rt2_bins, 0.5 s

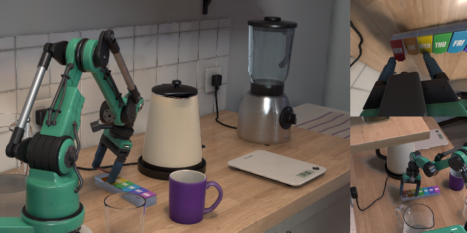R 340 -75 956, 1 36 -93, -81 -54 -22, 61. Camera -972 -137 1450, 96 -7 -26, -7 -100 4

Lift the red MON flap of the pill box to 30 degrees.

0 128 128 129 129 128 128 4
